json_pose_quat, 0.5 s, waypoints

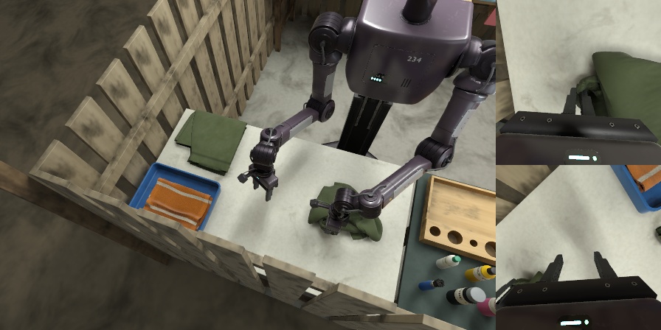R 501 -312 142, 26 0 -97, -49 -86 -13, 60. L 535 -42 59, 23 -7 -97, -97 0 -23, 8. Base. Camera 885 -120 1211, -39 -24 -89, -35 93 -9
{"right": {"position": [0.501, -0.312, 0.142], "rotation": [0.034, -0.957, 0.260, -0.125], "gripper": 0.060}, "left": {"position": [0.535, -0.042, 0.059], "rotation": [0.059, -0.698, 0.706, -0.106], "gripper": 0.008}, "base": [0.000, 0.000, 0.000]}

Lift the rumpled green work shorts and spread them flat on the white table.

{"left": {"position": [0.538, -0.028, 0.098], "rotation": [0.113, -0.681, 0.699, -0.188], "gripper": 0.007}}
